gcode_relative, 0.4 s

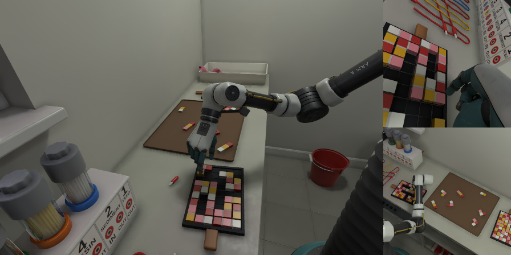R 522 -343 71, 1 2 -100, 74 68 2, 39, tips 15 9 124, 15 84 125, 6 44 74, -10 40 66, -21 39 59. Base. Camera 678 130 526, -20 -82 -53, -96 28 -7

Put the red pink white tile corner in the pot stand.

G91 G1 X-36.5 Y-77.7 Z0.9 A-0.5 B0.3 C-9.7 S39.1
